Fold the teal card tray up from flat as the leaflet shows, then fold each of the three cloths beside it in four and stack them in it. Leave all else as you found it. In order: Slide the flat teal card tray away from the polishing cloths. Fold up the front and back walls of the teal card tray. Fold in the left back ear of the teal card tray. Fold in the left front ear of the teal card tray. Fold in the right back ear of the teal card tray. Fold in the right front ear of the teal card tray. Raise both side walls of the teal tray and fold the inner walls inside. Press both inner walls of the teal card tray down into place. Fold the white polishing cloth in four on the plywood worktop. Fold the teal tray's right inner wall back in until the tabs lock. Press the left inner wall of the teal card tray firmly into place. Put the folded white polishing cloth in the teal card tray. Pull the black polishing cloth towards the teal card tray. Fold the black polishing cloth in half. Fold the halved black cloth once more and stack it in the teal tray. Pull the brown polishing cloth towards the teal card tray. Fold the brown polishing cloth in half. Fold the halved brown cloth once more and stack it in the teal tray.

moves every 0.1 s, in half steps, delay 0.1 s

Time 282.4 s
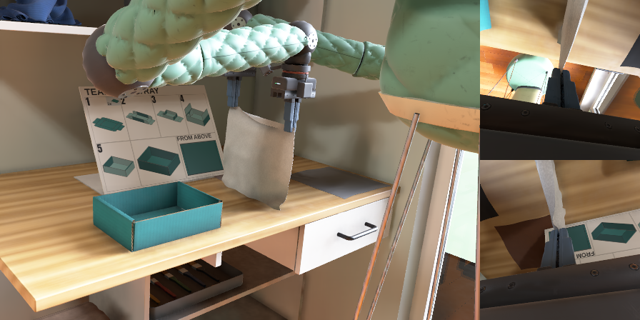C515 R499547576500600500425500434001e624510568 L535554535500600499575500566002e456512438

R514504508 L514504508
R519510515 L520510513
R523514517 L524514518
R524518518 L526518519
R522520519500500500500 L523522517
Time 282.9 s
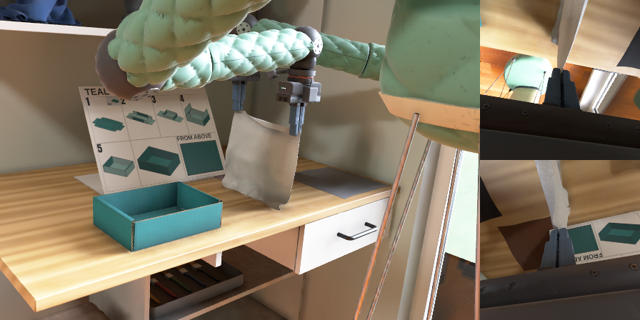C515 R503551580500600500425500434001e628510568 L540558539500600499575500566002e460513441

R521522516 L521522516
R521522516 L521522516
R523524517 L521524516
R523524517 L522524514e527502521
R521524516 L524524515
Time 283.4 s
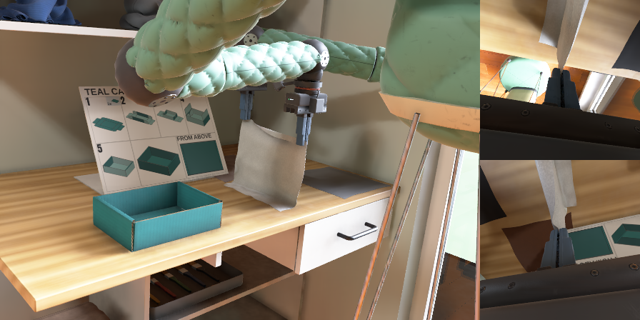C515 R509558585500600500425500434001e634510567 L546565544500600499575500566002e466515445

R521522516 L521524516
R521524516 L521524516
R521522516 L521522516
R521524516 L521524516
R521524516 L524524515
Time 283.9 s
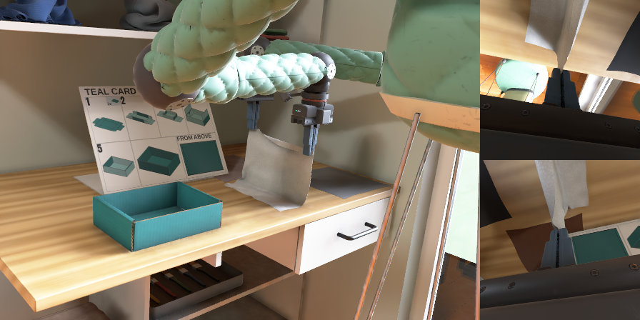C515 R515565590500600500425500434001e639510566 L551572549500600499575500566002e473517449

R521524516 L524526515
R521522516 L522524514
R516516513 L517516511
R511512508 L511510508
hold
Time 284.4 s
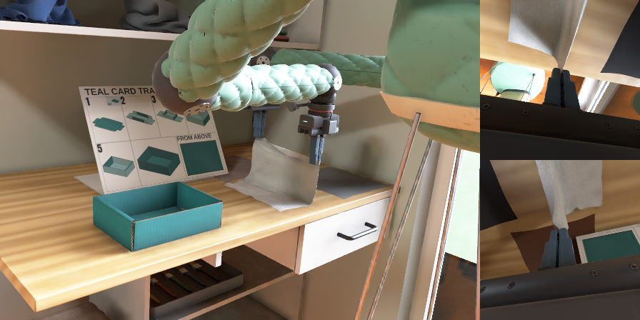C515 R520572595500600500425500434001e643510566 L556579554500600499575500566002e480519452

hold
L500496496
hold
R501496498
hold
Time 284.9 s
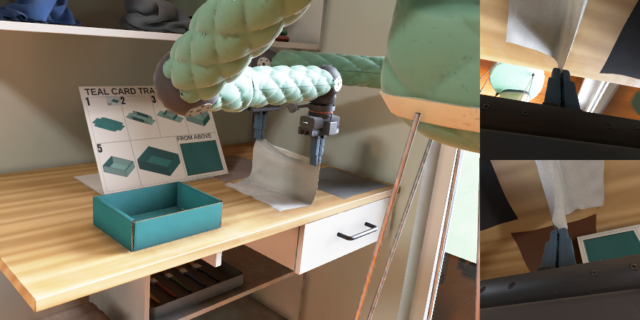C515 R520572595500600500425500434001e643511566 L557579554500600500575500566002e481520452

L501498498
L501500498
hold
hold
hold
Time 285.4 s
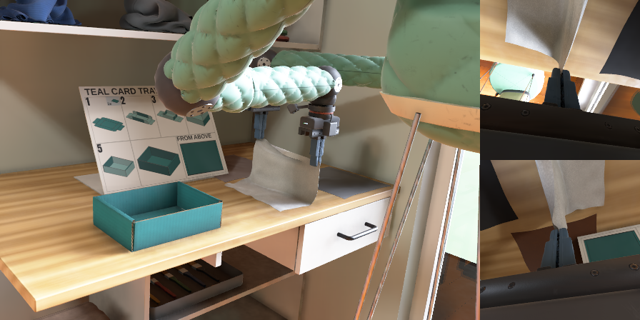C515 R520572595500600500425500434001e643511566 L557580554500600499575500566002e481520452

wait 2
R498504495 L498502495
R495512493 L497508494
R490520490 L495516493
R488524489 L491520491
R485526485 L490522490
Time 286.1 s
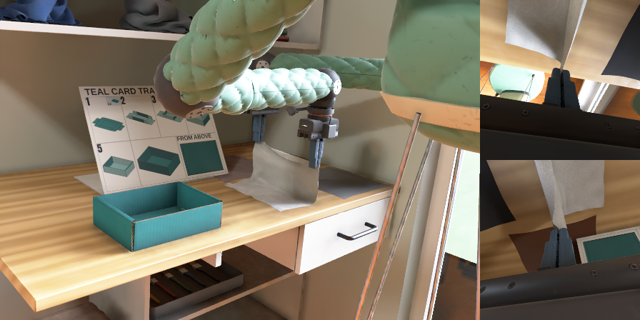C515 R519576594500600500425500434001e641513565 L556582553500600499575500566002e481521451

R483524486 L488520489502502501500e499502497
R483522486502502501500 L487520486
R484522484 L484518484500502500500
R481522481500502500500 L484518484
R480522482 L484518484500502500500
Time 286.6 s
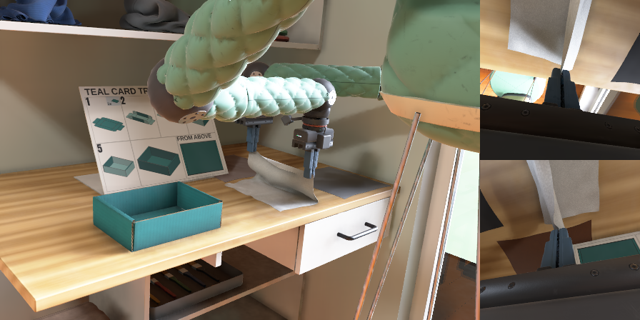C515 R515583591500600500425500434001e638516563 L553588551500600500576500565002e479523448

R482522483 L484518484
R482520483500502500500 L485516485
R480520482 L487516486500502500500
R480522482 L487516486
R483522482502502501500 L487516486500502500500
